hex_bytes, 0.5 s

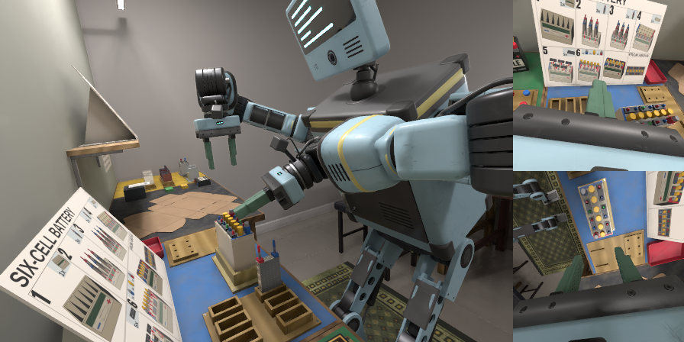R -104 115 659, 1 100 -1, -91 0 -42, 51. L -49 185 467, -89 43 -16, -18 0 98, 0. Base. Camera 408, -2 22 98, 100 10 0

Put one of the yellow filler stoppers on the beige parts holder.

98C8518AB7FD7EB800BD4800800800800800800FF8800800800
